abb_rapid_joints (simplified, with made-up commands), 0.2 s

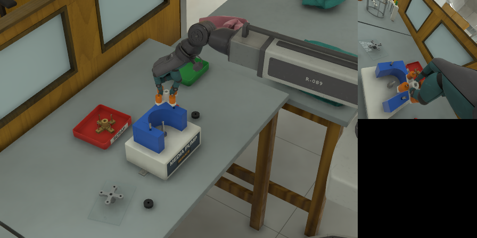R joints -4 91 73 20 -59 -36, 685 117 226, 1 -1 -100, 82 57 0, 1, tips 16 31 122, 16 62 122, 7 33 70, -8 29 64, -17 31 57. Torso joints 697. Base. Camera -128 1194 1337, 43 -60 -67, -82 -57 -2
MoveAbsJ [-4.5,91.1,73.1,19.9,-59.2,-35.5], v10, fine, tool0;
g_MoveTo 1.4;
Set_thumb [15.7,31.1,121.7];
Set_index [15.7,62.2,122.2];
Set_middle [6.9,32.7,69.9];
Set_ring [-8.2,28.7,64.3];
Set_little [-17.3,31.1,56.5];
Set_torso [696.7];
Set_base [0.0,0.0,0.0];

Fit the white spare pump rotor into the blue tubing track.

MoveAbsJ [-6.5,90.4,77.2,23.4,-60.8,-41.5], v200, fine, tool0;
g_MoveTo 0.0;
Set_thumb [16.7,48.1,115.6];
Set_index [17.9,47.6,118.3];
Set_middle [6.8,32.2,70.5];
Set_ring [-7.8,29.1,63.4];
Set_little [-16.2,30.8,57.6];
